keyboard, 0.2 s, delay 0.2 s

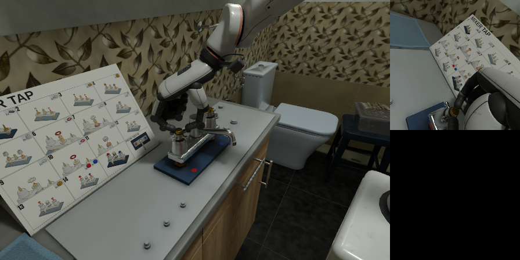R -44 320 524, -1 100 0, -100 -1 -2, 9, tips 25 45 154, 25 90 157, 9 61 105, -14 57 93, -30 55 84. Base. Camera 453, -1 52 86, 100 2 0

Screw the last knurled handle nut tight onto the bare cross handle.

> a13 w5 x1
